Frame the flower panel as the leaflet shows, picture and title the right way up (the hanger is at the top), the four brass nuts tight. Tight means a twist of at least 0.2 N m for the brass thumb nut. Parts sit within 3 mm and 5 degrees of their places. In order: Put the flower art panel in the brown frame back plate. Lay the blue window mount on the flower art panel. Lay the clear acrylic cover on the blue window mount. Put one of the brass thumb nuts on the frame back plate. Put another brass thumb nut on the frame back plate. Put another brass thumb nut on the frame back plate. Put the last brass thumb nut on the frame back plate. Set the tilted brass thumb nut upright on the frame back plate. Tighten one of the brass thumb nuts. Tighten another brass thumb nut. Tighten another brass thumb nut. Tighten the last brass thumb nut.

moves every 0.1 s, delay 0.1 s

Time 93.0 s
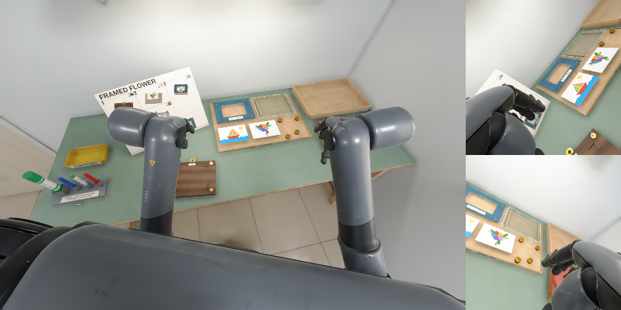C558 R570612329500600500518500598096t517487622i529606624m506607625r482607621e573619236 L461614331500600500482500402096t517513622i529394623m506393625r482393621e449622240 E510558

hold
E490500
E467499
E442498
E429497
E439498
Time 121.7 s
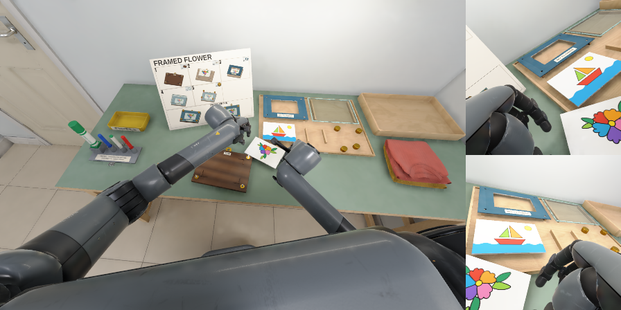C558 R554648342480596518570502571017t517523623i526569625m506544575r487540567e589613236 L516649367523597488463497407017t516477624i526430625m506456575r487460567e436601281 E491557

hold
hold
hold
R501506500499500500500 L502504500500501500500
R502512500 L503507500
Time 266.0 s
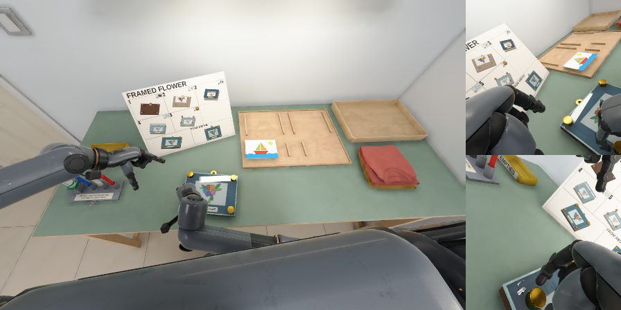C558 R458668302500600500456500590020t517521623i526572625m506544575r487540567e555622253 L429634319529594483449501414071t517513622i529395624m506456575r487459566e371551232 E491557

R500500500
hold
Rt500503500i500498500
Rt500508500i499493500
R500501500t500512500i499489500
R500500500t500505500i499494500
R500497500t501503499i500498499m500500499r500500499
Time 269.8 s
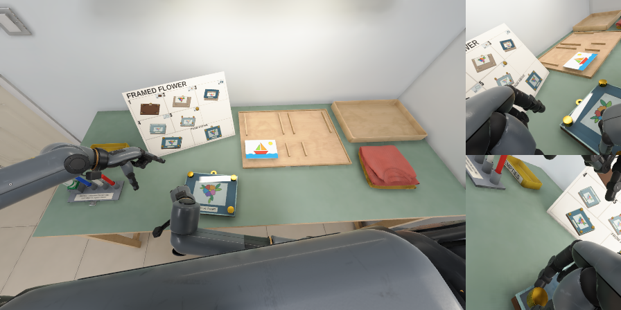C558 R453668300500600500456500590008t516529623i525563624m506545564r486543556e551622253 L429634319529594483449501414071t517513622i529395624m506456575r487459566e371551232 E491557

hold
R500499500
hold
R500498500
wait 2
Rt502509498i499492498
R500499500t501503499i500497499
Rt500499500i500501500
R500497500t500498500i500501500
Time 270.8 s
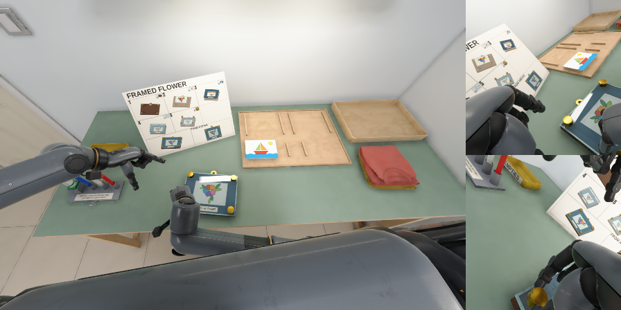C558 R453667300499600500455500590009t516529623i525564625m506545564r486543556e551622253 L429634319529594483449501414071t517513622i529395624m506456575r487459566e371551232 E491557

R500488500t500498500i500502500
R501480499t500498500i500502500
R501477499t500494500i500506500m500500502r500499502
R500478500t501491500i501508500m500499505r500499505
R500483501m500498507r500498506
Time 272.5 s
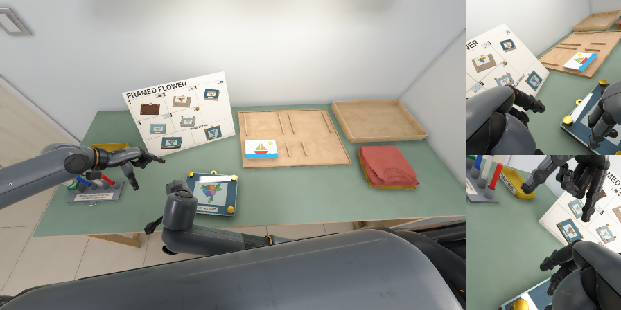C558 R453655300500600500456500590079t517495623i529602625m506579623r487540567e550622253 L429634319529594483449501414071t517513622i529395624m506456575r487459566e371551232 E491557

Rm500518499
hold
hold
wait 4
Lm500499509
Lm500490530
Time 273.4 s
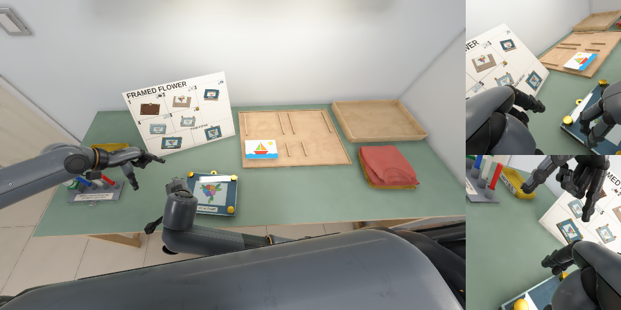C558 R453655300500600500456500590096t517487622i529606624m506607624r487540567e550622253 L429634319529594483449501414071t517513622i529395624m506456575r487459566e371551232 E491557

Li500499500m500462546
Lm500447539
Lm500450519
Lm500470502
Lm500486498
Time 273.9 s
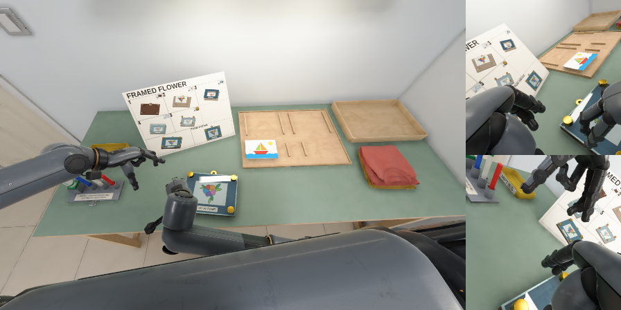C558 R453655300500600500456500590096t517487622i529606624m506607624r487540567e550622253 L429634319529594483449501414096t517513622i529395624m506407626r487459566e371551232 E491557

hold
Lm500498500
hold
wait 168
R501500500500497500500t500503501i500499500m500499500 L501501499t500499500i500501500m500501500
R507501499500484500500t500512502i499494501m500493500 L504505496501497502500t500494502i499506501m500506500
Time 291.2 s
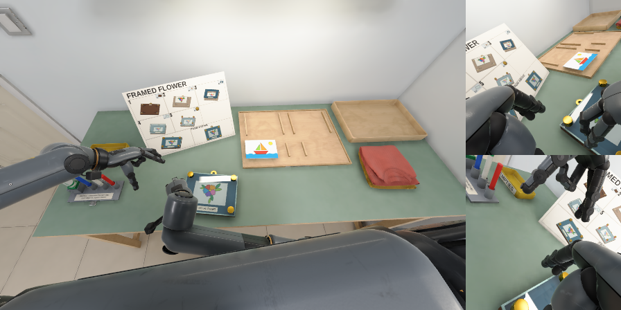C558 R453655300500600500456500590096t517487622i529606624m506607624r487540567e550622253 L429634319529594483449501414096t517513622i529395624m506393624r487459566e371551232 E491557

R515501499500470500500t500517502i499489501m500488500e536496522 L508508492501493503500t500488502i499511501m500512500
R519501499500464500500t500514500i499490499m500487500e543492530 L511509490502492504500t500485501i499509499m500512500
R519501499500463500500t500510499m500487500 L512510490502492504500t500489500m500512500
R518502499500462500500t500510500i499493499m500488500 L511510490502493503500t500490500i499506499m500512500
R517501499499462500500t500513500i499490500m500488500 L510510490502493503500t500489500i499510500m500512500
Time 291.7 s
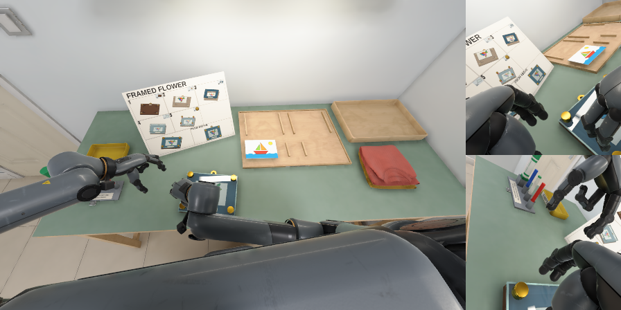C558 R460656299500600500418500557070t517505623i528591625m506592624r487540567e566619264 L433638315526596488459500409073t517498624i528409625m506407624r487459566e370551228 E491557

R517501499499462500500t500512500i499487500m500488500 L510511490501492504500t500487500i499512500m500512500
R518502499499462501500t500504500i499488500m500489500 L511511491501492504500t500490500i499511500m500511500
R519502499499462501500t500502500i500495500m500495500 L511510491501492504500t500492500i500505500m500505500
R519501499499463500500t500502500i500496500m500497500 L511510490501492505500t500498500i500505500m500504500
R518502498499463500500t500499500i500500501m500500501 L510511491501492505500t500498500
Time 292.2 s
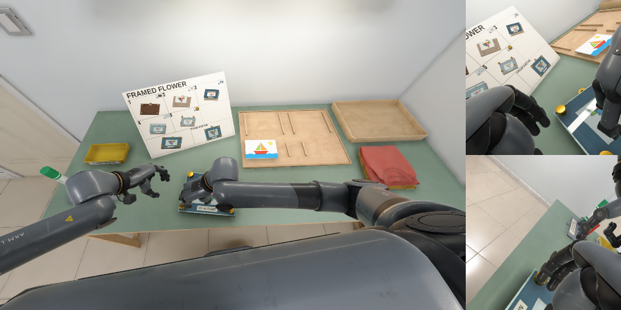C558 R469657299500600500400500496042t517517624i526576625m506576624r487540567e581604286 L438643310521598494472500404044t517484624i526423625m506423625r487459566e373564220 E491557

R518502499499462500500t500505499i500496499m500496499r500500499 L510511491501492504500
R518502499499462500500t500501500i500499500m500499500r500500501 L510510490501493504500t500490498i500505499m500506499r500500498
R519502500500463500500t500506499i500496499m500497499r500500499 L510510490501493504500t500498500i500502500m500501500r500501500
R519501499500463500500t500499500i500501500m500501500r500500501 L511511491500492504500i500499500r500500501
R518501499499462499500 L511511491500492505500
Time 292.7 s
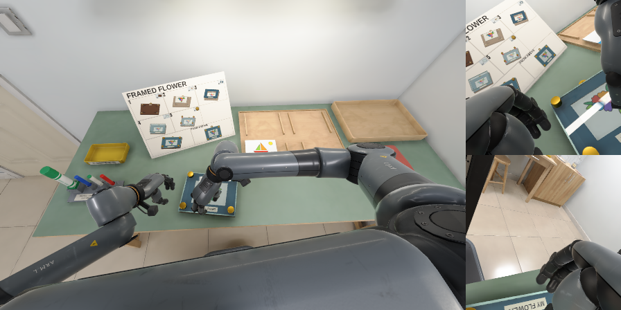C558 R480658299500600500431500428036t517521623i526573624m506573624r487540567e579590301 L444649305513599499489500401031t517476623i526429624m506429624r487460565e379580212 E491557

R518502499499462499500t500498501 L510510491500492505500
R518502499500462500500 L510510491500492504500m500499500
R518502499500462500500 L510511490500492504500
R519502499500463499500 L510510490500492504500
R518502499500463499500 L510510491499492504500
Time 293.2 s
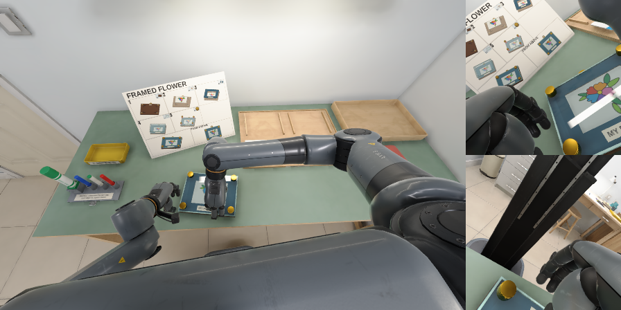C558 R490659298499600500494500400037t517520624i526574624m506574624r487540567e571586307 L449655300505600500505500400037t517479624i526426625m506426624r487459567e388592207 E491557

R517502499500465499500 L510510492499493504500
R511501500500478499500 L506506495500496503500
R504500500500492499500 L502502498
hold
hold
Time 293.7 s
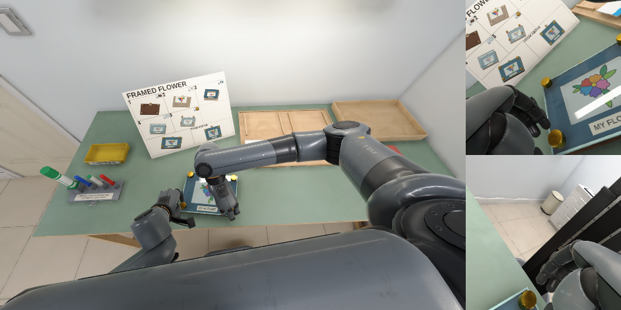C558 R497659298500600500540500408037t517520624i526574624m506574624r487540567e566583310 L452659297500600500515500401037t517479624i526426625m506426624r487459567e395599205 E491557

R502507498t500502500i500498501m500498501 L501505507t500499500i500502500m500502500e499503508
R505514495t500504499i500499500m500499500r500500499 L502510513t500496499r500500499
R504516496t501510498i500497499m500497499r500500497 L501512511t500499500r500501500
R503513498t500501500i500499500m500499500r500500499 L500512506
R501509499r500500501 L500509503
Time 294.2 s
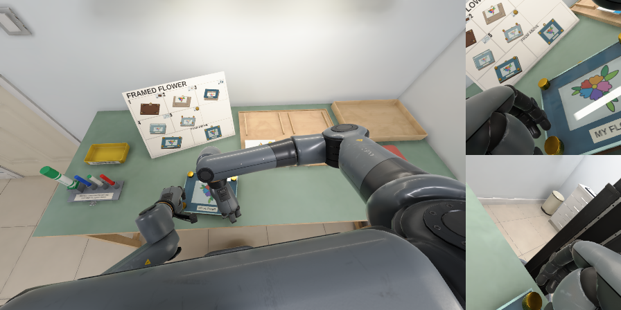C558 R498664296501600500540499408031t517524623i526572624m506572624r487540566e566585309 L453662300500600500515500401033t517477623i526428625m506428624r487460567e396601209 E491557

R500506499 L500506501
Rt500498500r500500501 L500503500r500499500
R500501500
Rt500499500
hold
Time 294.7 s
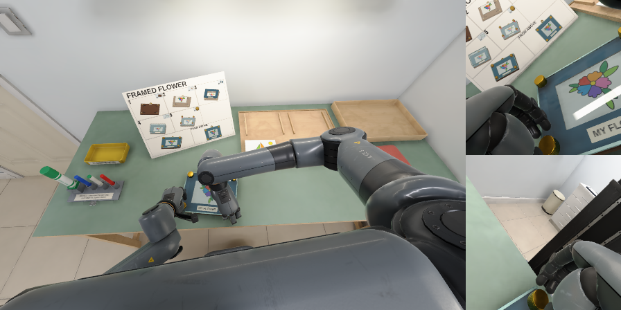C558 R498667296501600500540500408033t517522623i526572625m506572625r487540567e565586308 L453665301500600500514500401034t517478624i526428625m506428624r487460567e397602209 E491557

R500500500500501501500t500502500i500497500m500497500 Lt500497500i500502500m500503500
R500500500500503501500t500508500i499491500m500491500 L500500499500503500500t500491500i499508500m500508500
R500500499501507501500t500512500i499488500m500488500 L500501499500507500500t500487500i499512500m500512500
R500500499500513500500t500503500i500497500m500498500 L500501500500513500500t500496500i500504500m500502500
R500500500500520500500t501508498i500497499m500498498r500500499 L500500500500520499500t500493498i500500499m500500499r500500499
R499501500500534500500t502520493i499492497m500494496r500500497 L500500500500535499500t502481493i500504497m500504497r500500497e465465523
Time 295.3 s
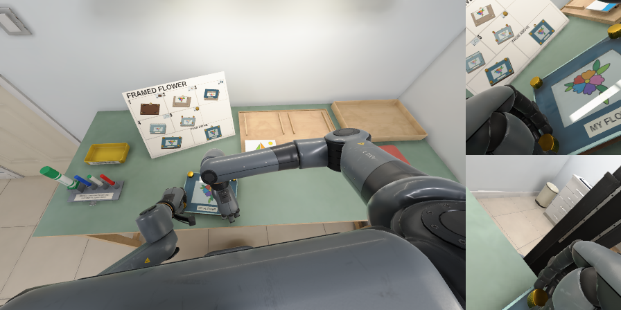C558 R498667296499600500530500404019t516527624i525564625m506562625r487540567e568587307 L453666301500600500504500400019t517472625i525436625m506437625r487459567e394600210 E491557

R499501499499546500500t504531487i499485494m500487493 L501500501500548499500t503470487i499512495m500511494
R499500499499547501500i499485494m500488495r500500497 L500498501500550499500i499513495m500511494r500500497
R499499501500544501500t505530488i499482494m500487495r500500497 L500497500500546499500t503473488i499516495m500514494r500500497
R499499501500540501500r500500497 L500496500500541499500t503473489r500500497e484459548
R498499501500536501500t504529488r500500497 L500496500500536499500r500500497e492466544
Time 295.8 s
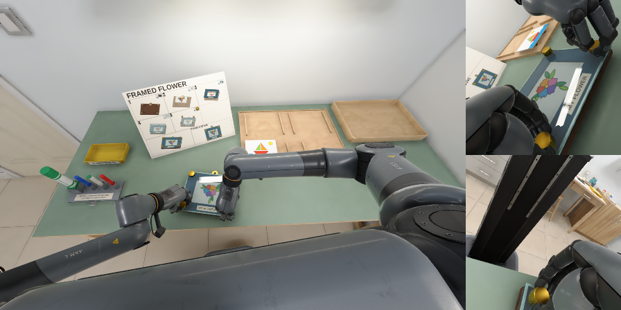C558 R498668296500600500455500411014t517532623i525564624m506561623r487540563e586589297 L453667300499600500431500428014t517467622i525436623m506436623r487459563e377578230 E491557

R498499501500534500500r500500497 L501497500499533499500i499514495r500500497e497467547
R498499501500533500500 L501497501499531499500
R498499501500536500500r500501497 L501497501500531499500t504472488r500499497
R499500502501540500500 L502497500500531500500
R499500502501544500500 L503497498499536501500
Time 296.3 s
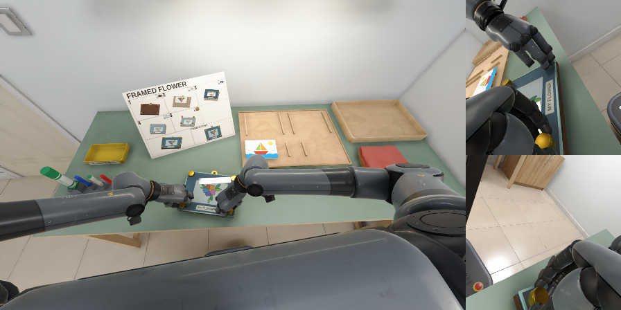C558 R498668296500600499409500458014t517531623i525564625m506560623r487541559e599591284 L453667301500600501401500483014t516468623i525437623m506437623r487459559e376561254 E491557

R498499502501547501500m500490495r500501499 L503498497499546500500r500499499
R498499502501551501500 L503498498499553499500
R498499503500553500500t504529488i499485494r500501499 L503498498499556500500
R500500504500555500500 L503498498499557500500e527510537
R501500503501555499500 L502498498499557500500
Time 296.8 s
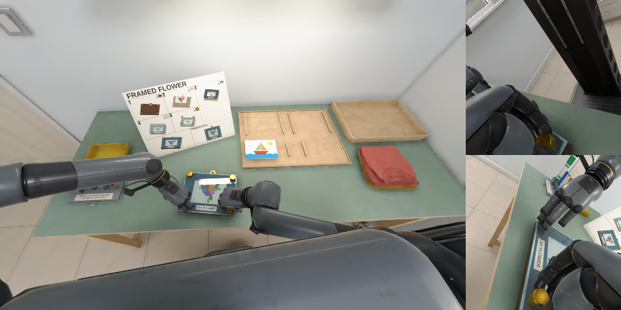C558 R497668296499600499411499545014t516530623i525562624m506559623r487542556e599607248 L452667300500600501423500564014t517468623i525438623m506438623r486458557e384564270 E491557

R501500502501544499500 L501498499499546500500
R500500501501523499500t506531487i499485495 L501498500500524501500
L500499501500507501500
R500501500500501499500
hold
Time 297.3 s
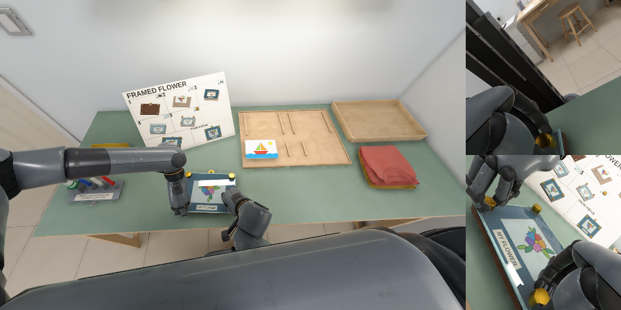C558 R498667297499600500453499588014t516531623i525563624m506560623r486542556e580614221 L453666300501600500477500597014t517468623i525437623m506438623r486458557e394566281 E491557

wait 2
Rt504524491i499486495m500491496r500501500
Rt504522492i499487495m500492496 L500498499
Ri499487496
hold
Rt505526490i499486495m500491496
Rt505529488i499484494m500489495
Rt504525491i499486495m500491496 Lt502477491i499511497m500511495
R499500501500498500500t501510498i500495499m500496499 L501498498500499500500t501491497i500504499m500504498
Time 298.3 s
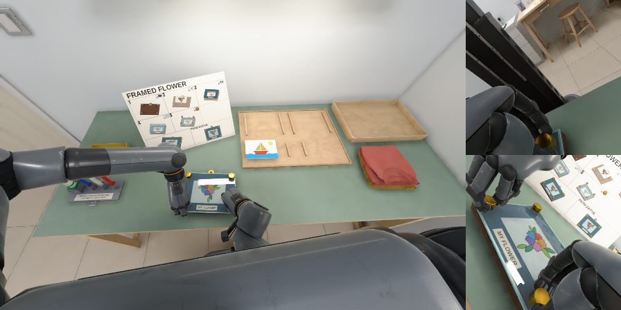C558 R498667297500600500453499588014t516531623i525563624m506560623r486543556e580614220 L453666300500600500477500597014t517468623i525437623m506438623r486458557e393566281 E491557

R499499502500496500500t500499500i500501500m500501500 L501497497500496500500t500501500i500499500m500499500
R499498501500489500500t500499500i500502500m500502500 L501497498500488500500t500501500m500499500e494496495
R498498500500480500500t500500499i500503500m500503500 L501497499500479500500t500501500i500498500m500498500
R497498499500466500500t500499499i500503500m500502500 L501497501501466500500t500500499i500498500m500498500
R497497498500452500500t500498499i500505500m500505500r500499501 L501498501501453500500t500504500i500496500m500496500r500500501e476490472
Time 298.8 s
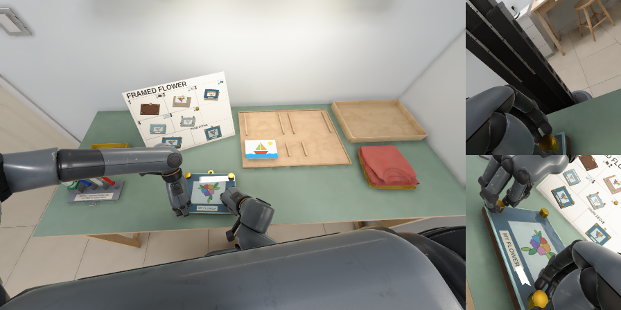C558 R498667297500600500442500582020t516527623i525565624m506562624r486543556e586613227 L453665299500600499464500593020t517472623i525435624m506436624r486458557e391565278 E491557

R497498498500446500500t501497500m500506500r500499505 L500499502500446500500t500505500i501494500r500501505
R499499498500446500500r500499505 L500500503500445500500i500496501m500497501
R501500498499452500500t501499501m500503501r500499505 L500500502500451499500i500499501m500498501r500501505
R501499498499459501500m500502501r500499505 L499500501501459499500r500501505
R501499498499462500500t500501500r500499505 L498501501501463500500m500499500r500501505
